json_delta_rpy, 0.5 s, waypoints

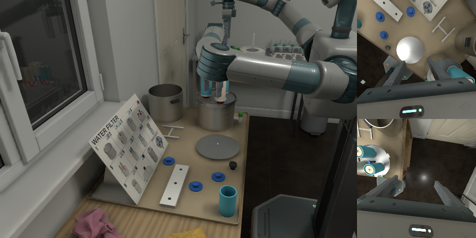R 525 -471 404, 0 0 -100, 0 -100 0, 128. L 526 38 288, 1 -1 -100, 75 -66 1, 75. Base. Camera 362 1202 790, 24 -84 -48, -97 -25 -3

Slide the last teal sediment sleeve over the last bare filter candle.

{"right": {"position": {"x": 0.1, "y": 0.0, "z": 0.0}, "rotation": {"roll": -0.1, "pitch": 0.0, "yaw": 0.0}}, "left": {"position": {"x": -58.8, "y": 194.2, "z": -60.1}, "rotation": {"roll": 0.3, "pitch": 0.5, "yaw": 0.0}}, "base": {"forward": 0.0, "left": 0.1, "turn_left": 0.0}}
